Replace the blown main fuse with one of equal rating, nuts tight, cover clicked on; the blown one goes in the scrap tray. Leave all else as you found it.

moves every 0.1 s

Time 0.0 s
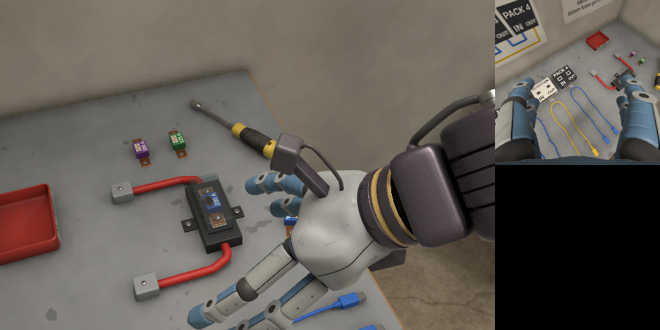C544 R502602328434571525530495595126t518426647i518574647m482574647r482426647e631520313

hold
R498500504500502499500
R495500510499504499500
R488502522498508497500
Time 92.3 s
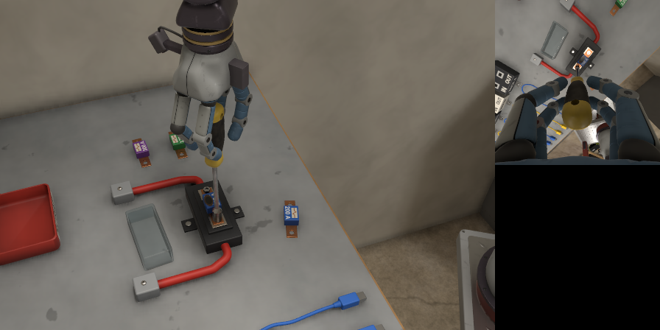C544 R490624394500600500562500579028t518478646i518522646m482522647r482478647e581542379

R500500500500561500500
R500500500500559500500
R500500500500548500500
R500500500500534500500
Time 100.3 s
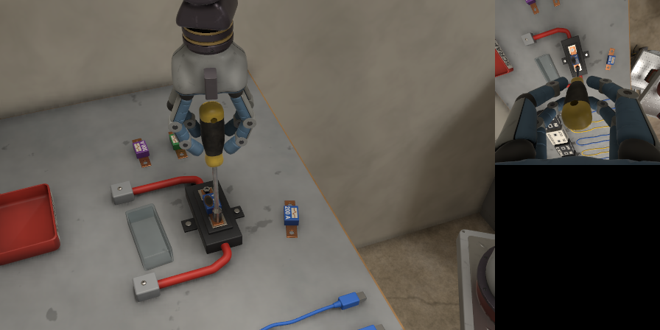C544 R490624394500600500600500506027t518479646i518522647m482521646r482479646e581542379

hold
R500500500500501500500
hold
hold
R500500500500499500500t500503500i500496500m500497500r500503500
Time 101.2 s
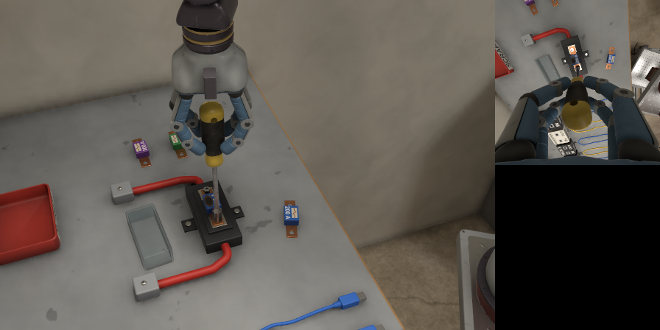C544 R490624394500600500600500509017t518484646i518516647m482516646r482483646e581542379

R500500500500469500500t500506498i500489496m500490496r500510497
R500500500500455500500t500501500i500499500m500499500r500501500
R500500500500444500500t500503500i500495499m500495499r500504499
R500500500500439500500t500512495i500481492m500483493r500518492
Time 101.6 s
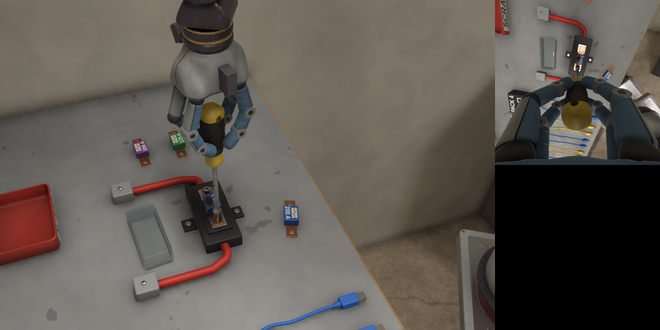C544 R490624394500600500576500564011t518486646i518513646m482512646r482485646e581542379

R500500500501438500500t500521489i500469482m500470483r500531483
R500500500501439500500t500516492i500474485m500477487r500527486
R500499500500439500500t500508496i500483491m500487493r500518491
R500499500500438500500t500503499i500489495m500493497r500512495
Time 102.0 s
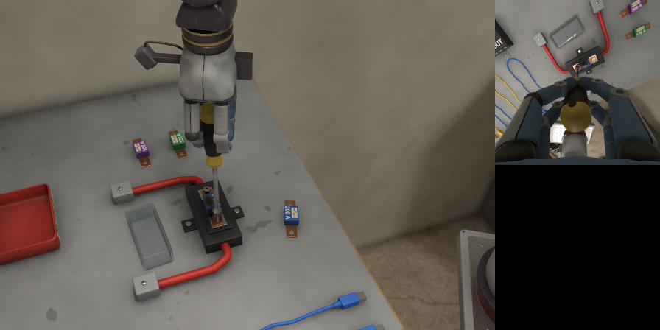C544 R490625394500600500498500600002t519492644i518509645m482506643r482488645e581542379

R500499500500438500500t499500500i500493497m500497499r500508497
R500499500500438500500t499499500i500496498m500500499r500505498
R500500500500438500500t500498500i500498499m500502500r500503499
R500500500500439500500t500497501i500499500m500502501r500502500
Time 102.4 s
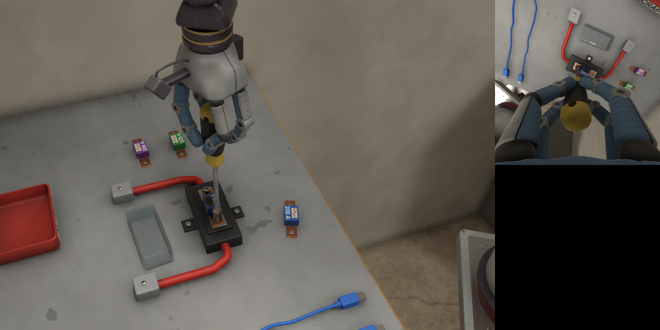C544 R490624394500600500421500561005t519490644i518511645m482508644r482487645e581542379

R500500500500439500500t500501500i500495498m500498499r500506498
R500500500500438500500t500505498i500488495m500492497r500512495
R500500500500438500500t500507497i500485493m500489495r500515493
R500500500500438500500t500505498i500487494m500491496r500513495
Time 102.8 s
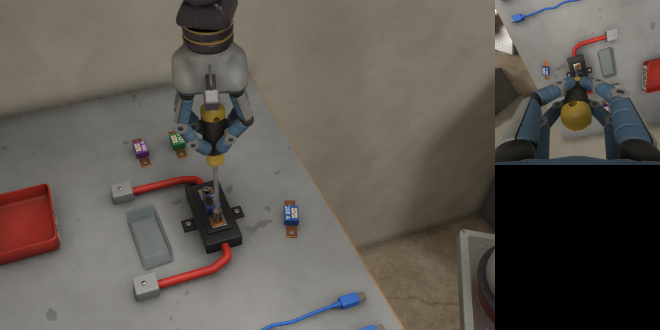C544 R490624394500600500403500477004t519491644i518510645m482507644r482488645e581542379

R500500500500438500500t499503499i500490496m500494498r500510496
R500500500500439500500t499502499i500492496m500496498r500509496
R500500500500439500500t499501500i500493498m500498499r500507498
R500500500500438500500t500499500i500495498m500499499r500506498
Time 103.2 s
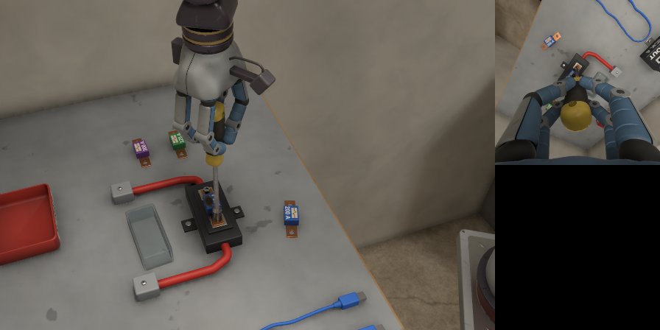C544 R490624394500600500447500415004t519490644i518510645m482507644r482487645e581542379

R500500500501438500500
R500500500501438500500i500496498m500499500r500505498
R500500499500438500500t500502499i500494497m500497499r500507497
R500500500500439500500t500505498i500488495m500492497r500512495
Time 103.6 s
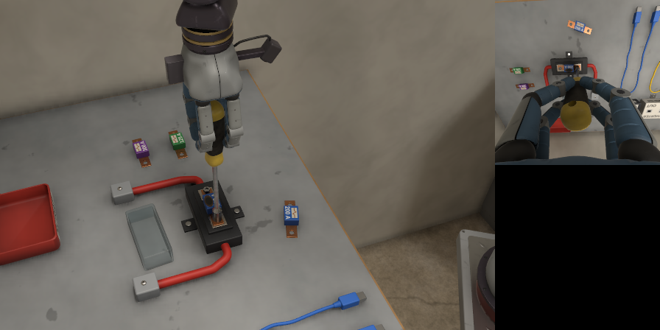C544 R490624394500600500543500410005t519489644i518511645m482508644r482487645e581542379

R500500500500441500500t500506497i500486494m500490495r500514494
R501500500500451500500m500490495r500515494
R500500500500465500500t499505498i500488494m500492496r500514494
R500499500500481500500i500488495r500513495
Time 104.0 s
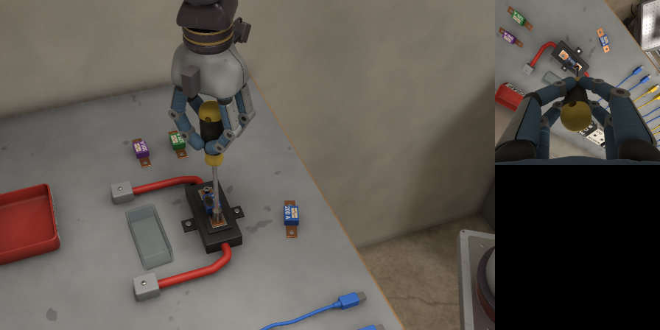C544 R490624394500600500591500459003t519491644i518510645m482506643r482488645e581542379

hold
Rt500504498i500489495m500493497
Ri500490495m500494497r500511495
Rt500503499i500491496m500495498r500510496
Rt499502499
Rm500495498
Rt500499500i500496498m500500499r500506498
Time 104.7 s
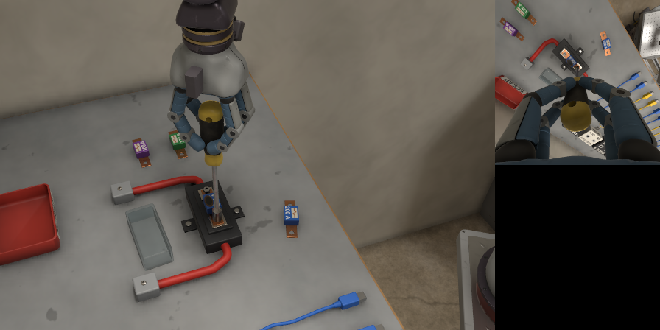C544 R490624394500600500594500465004t519490644i518510645m482507644r482487645e581542379

R500500500500502500500t500493501i500505500m500508501r500497500
R500500500500504500500t500489502i500510501m500514502r500492501
R500500500500508500500t500489503i500511502m500514503r500491502
R500500500500518500500t500494502i500509502m500512503
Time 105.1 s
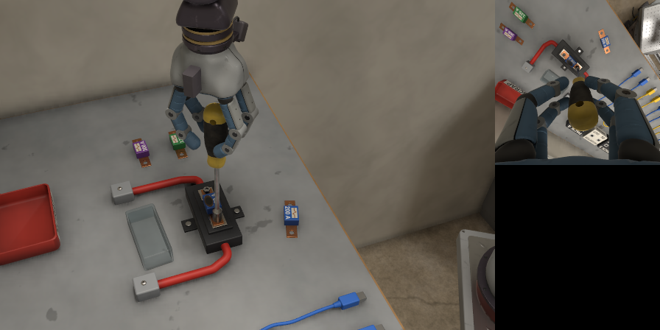C544 R490624394500600500591500459023t519480646i518519646m482518645r482481646e581542379

R500500500500531500500
R500500500500545500500i500501500m500501500r500499500
R500500500500555500500i500499500m500498500
R500500500500560500500
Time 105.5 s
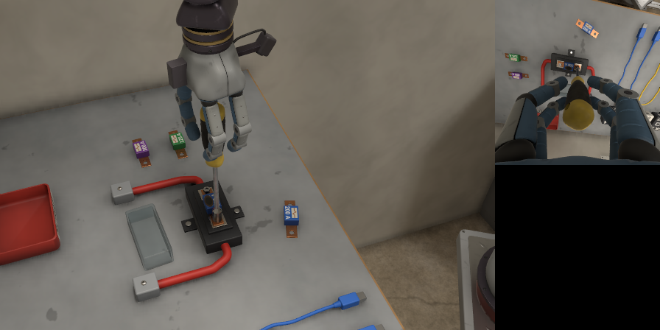C544 R490624394500600500542500409029t519478647i518523647m482523647r482478647e581542379

R500500500500562500500
R500500500500562500500
R500500500499562500500
R500500500499562500500
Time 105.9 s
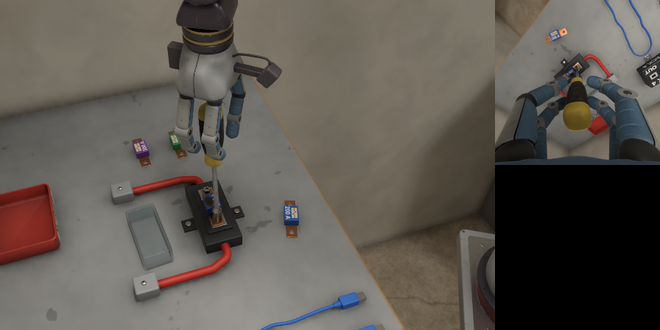C544 R490624394500600500466500406028t519478647i518522647m482522647r482478647e581542379

R500500500500561500500
R500500500500561500500
R500500500500562500500
R500500500500562500500
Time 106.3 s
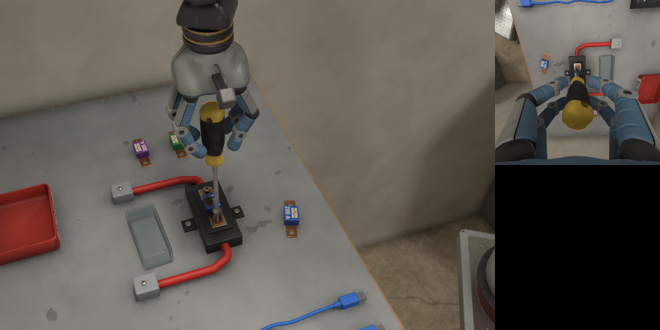C544 R490624394500600500402500478028t519478647i518522647m482522647r482478647e581542379

R500500500500562500500
R500500500499561500500
R500500500499561500500
R500500500500562500500
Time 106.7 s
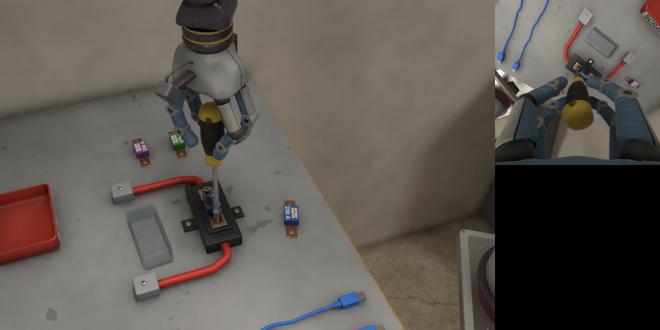C544 R490624394500600500422500562028t519478647i518522647m482522647r482478647e581542379

R500500500500562500500
R500500500500562500500
R500500500500562500500
R500500500500561500500
